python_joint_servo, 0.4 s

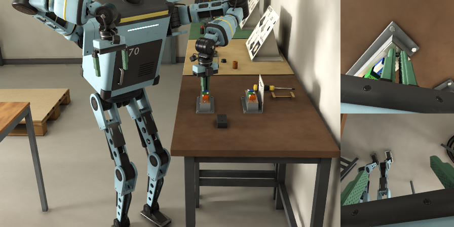R joints 2 127 29 121 123 -77 42, 381 -322 278, 0 0 -100, 0 -100 0, 110. L joints 125 45 -123 131 83 -66 -108, 349 194 58, 0 0 -100, 22 97 0, 8. Torso joints 457. Base. Camera 1717 -1111 758, -72 57 -40, 63 77 -3
right.servo_j([0.029, 2.224, 0.501, 2.106, 2.153, -1.344, 0.739])
right.gripper.move(0.110)
left.servo_j([2.181, 0.786, -2.148, 2.293, 1.448, -1.160, -1.888])
left.gripper.move(0.008)
torso.move(0.457)
base.move(0.000, 0.000, 0.000)

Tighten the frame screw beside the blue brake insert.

right.servo_j([0.027, 2.224, 0.500, 2.107, 2.153, -1.343, 0.739])
left.servo_j([2.209, 0.775, -2.180, 2.291, 1.462, -1.133, -2.804])
left.gripper.move(0.000)
